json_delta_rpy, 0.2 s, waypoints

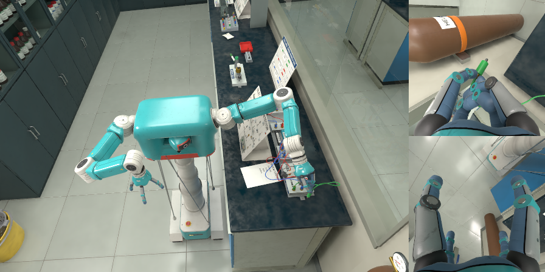R 401 -120 1176, 0 0 -100, 0 100 0, 126, tips 0 -73 123, 72 0 123, 0 72 123, -72 0 123. L 472 611 1185, 67 29 -68, -25 -78 -57, 0, tips 0 -18 96, 8 0 124, 0 17 67, -7 0 124. Base. Camera 1050 222 2226, -67 -5 -74, 3 100 -8

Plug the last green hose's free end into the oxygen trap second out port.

{"right": {"position": {"x": 0.1, "y": -0.2, "z": 0.0}, "thumb": {"thumb_x": 0.0, "thumb_y": 0.1, "thumb_z": 0.0}}, "left": {"position": {"x": -24.2, "y": 40.9, "z": 27.9}, "rotation": {"roll": 2.3, "pitch": -0.9, "yaw": 14.0}, "thumb": {"thumb_x": 0.0, "thumb_y": -5.5, "thumb_z": -10.5}, "index": {"index_x": -10.0, "index_y": 0.0, "index_z": -4.8}, "middle": {"middle_x": 0.0, "middle_y": 0.7, "middle_z": 10.4}, "ring": {"ring_x": 10.7, "ring_y": 0.0, "ring_z": -5.7}}}
